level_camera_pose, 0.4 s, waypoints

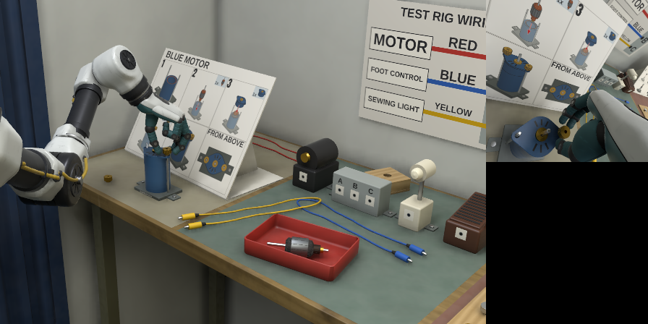R -163 498 1307, -1 100 0, 95 1 30, 22, tips 14 28 124, 24 65 125, 6 66 126, -10 42 57, -22 41 51. Base. Camera 1477, 1 38 93, 100 -2 0
R459625577499600500595501530022t500500500i500500500m500500500r500500500l500500500 B500500500

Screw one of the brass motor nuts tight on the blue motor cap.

R460624577500600500529500596016t502506500i500496500m500494499r500498510l501498508
